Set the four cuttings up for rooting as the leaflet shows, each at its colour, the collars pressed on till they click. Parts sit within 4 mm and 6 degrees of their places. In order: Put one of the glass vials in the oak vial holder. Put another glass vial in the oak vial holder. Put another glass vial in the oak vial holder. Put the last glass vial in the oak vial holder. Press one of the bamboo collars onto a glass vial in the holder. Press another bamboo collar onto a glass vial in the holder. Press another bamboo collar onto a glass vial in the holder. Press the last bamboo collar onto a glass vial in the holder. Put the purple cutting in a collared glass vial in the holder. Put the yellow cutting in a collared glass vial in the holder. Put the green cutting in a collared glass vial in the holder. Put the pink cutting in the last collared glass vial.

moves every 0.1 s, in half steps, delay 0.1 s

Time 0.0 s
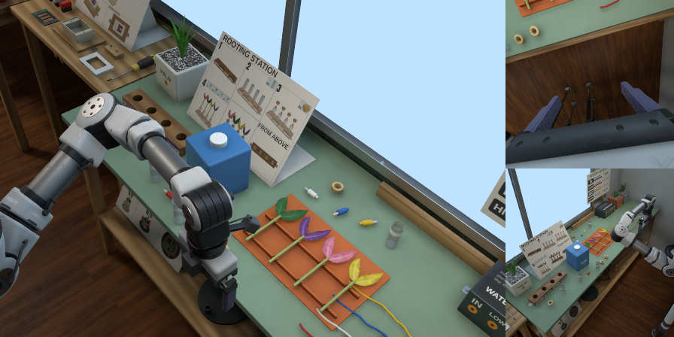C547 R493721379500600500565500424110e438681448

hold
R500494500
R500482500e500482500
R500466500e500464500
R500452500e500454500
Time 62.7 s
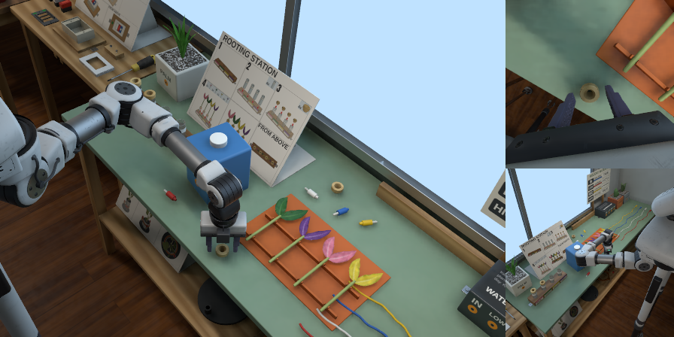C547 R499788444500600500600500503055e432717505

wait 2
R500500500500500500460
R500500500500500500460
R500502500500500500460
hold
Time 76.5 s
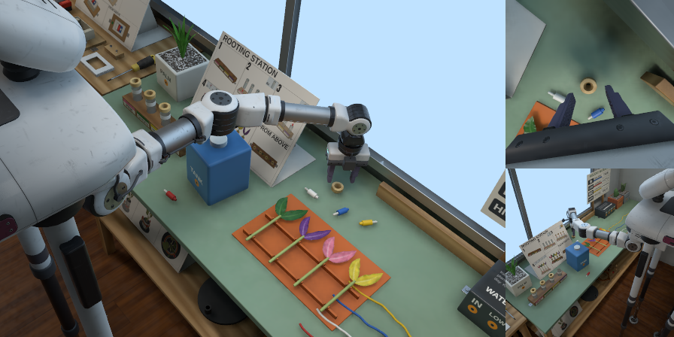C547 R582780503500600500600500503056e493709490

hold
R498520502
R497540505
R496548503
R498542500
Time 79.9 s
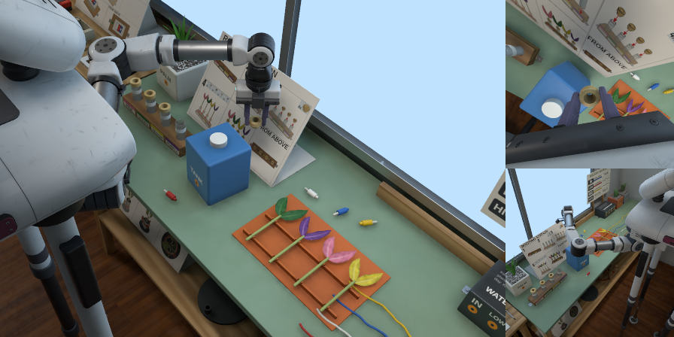C547 R512738519500600500600500503034e422689510

R399492565e415510484
R399506567
R401524565
R403540558
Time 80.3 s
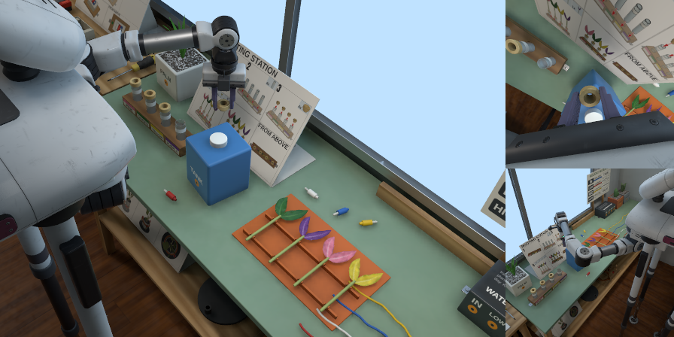C547 R490739533500600500600500503034e404692506

R407552553
R412560550
R421564544
R432562536
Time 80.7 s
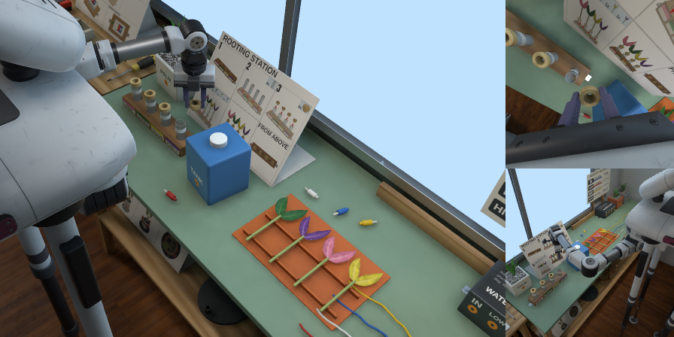C547 R471752543500600500600500503034e391698500

R450548526
R468532515
R487514507500500500500
hold
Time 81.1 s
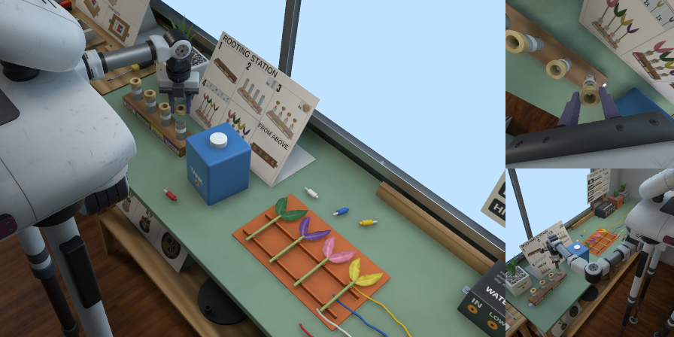C547 R463759547500600500600500503034e387702498

R500500500
hold
R500502498
R501514494506500499500
R500528488512500500500
R500530488510500500500
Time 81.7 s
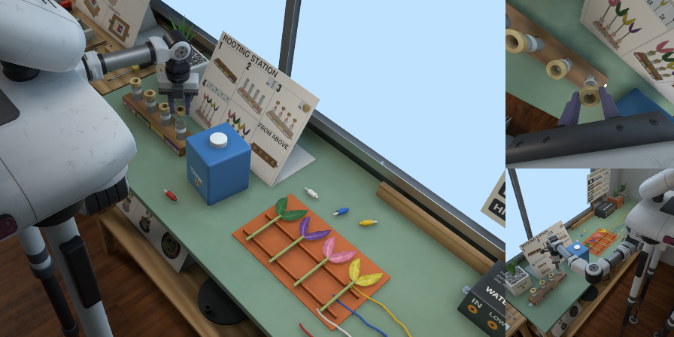C547 R463760547500600502600500503034e386703497

R501526494
R502522498
R500516500
R500508500502500500500
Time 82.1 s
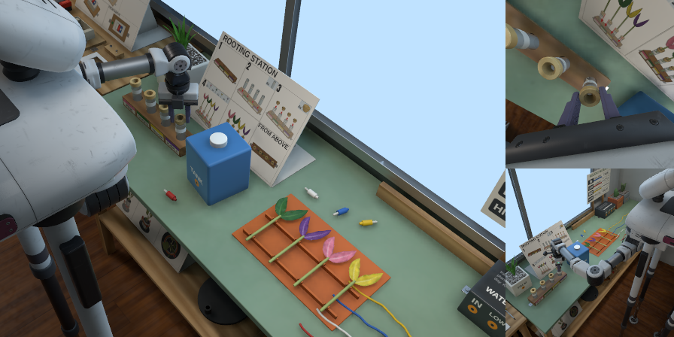C547 R463766545500600506600500503034e385705496

hold
hold
hold
R500510500
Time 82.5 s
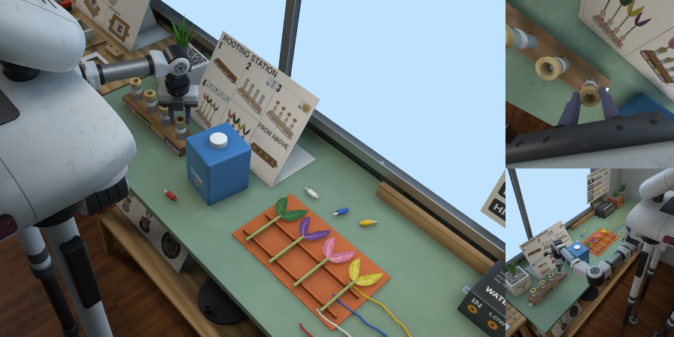C547 R463767545500600507600499503034e384706496

R500518500
R500524500
R500530500
R500530498
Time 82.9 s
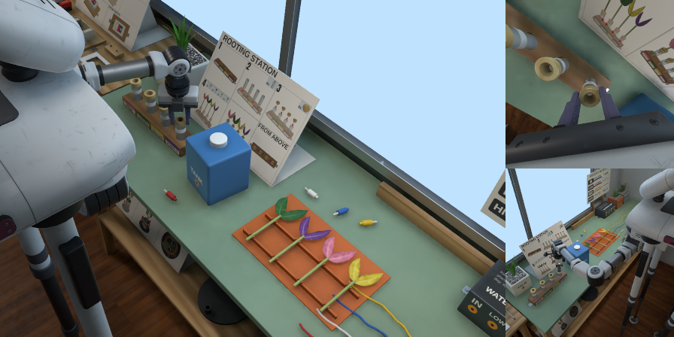C547 R463768545501600508600499503034e385706496

R500524498
R500512498
R500500498
R500490498e500502500
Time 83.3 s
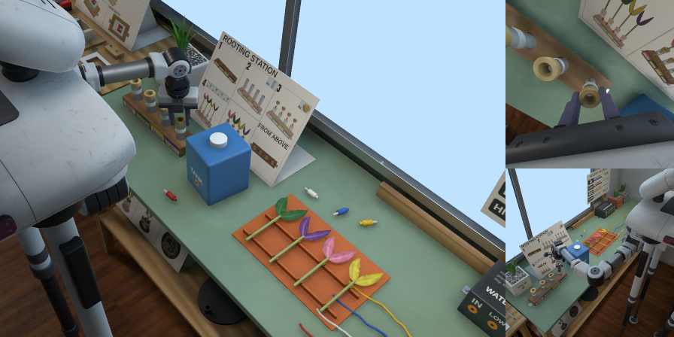C547 R463769545501600508600499503034e384706496

R500482500
R500486500
hold
hold
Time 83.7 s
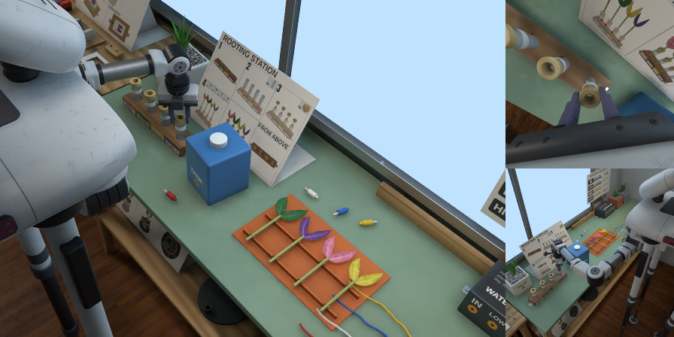C547 R463766545501600507600499503034e384706496

R500510500
R498518498500500500522
R500516498
hold
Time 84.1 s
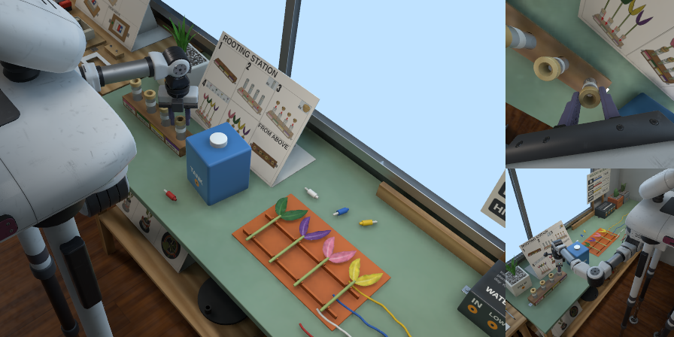C547 R463769545501600507600499503035e384707496

hold
hold
hold
R498496502
R500480502
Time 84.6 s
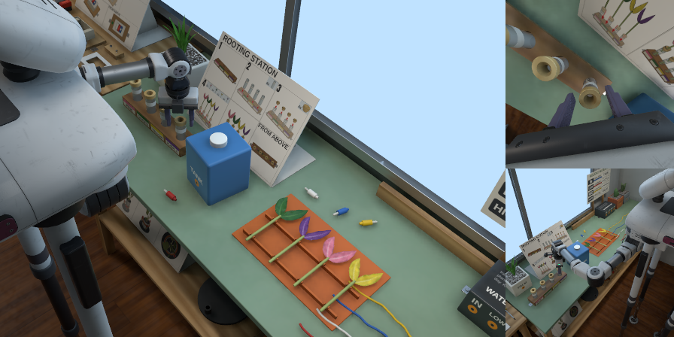C547 R463769545501600507600499503056e384707496

R502460500500500500460
R511448492498502500460
R523440483494506501460
R545432469490512500500
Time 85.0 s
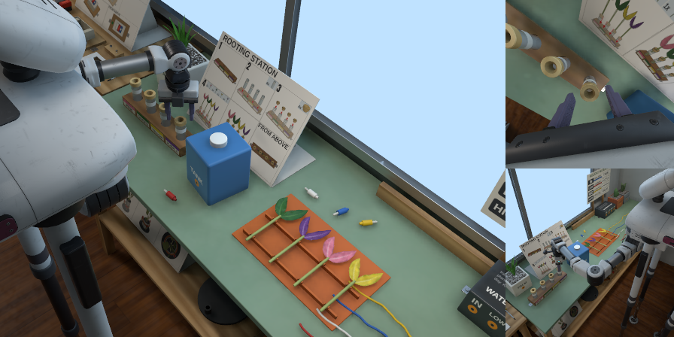C547 R465760544500600506600499501055e386701497

R562426455488516500465
R577426444486518503500
R583432436482520504500
R586446428480522504500
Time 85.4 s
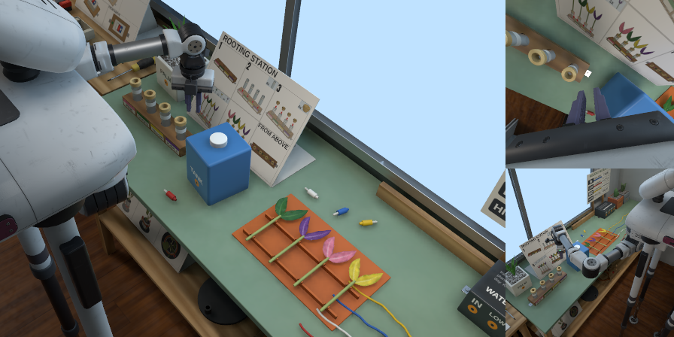C547 R479744533499600497599500489016e398693503

R588458421482522504500e578454525
R589472415482522504500e578462521
R586482411482522504500
R586496411483522505500
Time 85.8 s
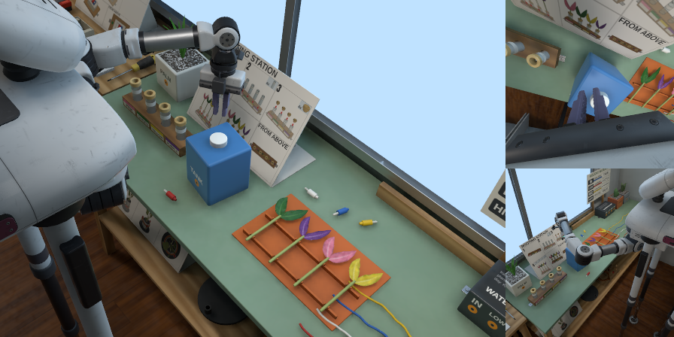C547 R496736519496599485597501475013e411687508

R586508411483522505500
R584522410483522505500
R580530413483524507500
R577540415483524507500
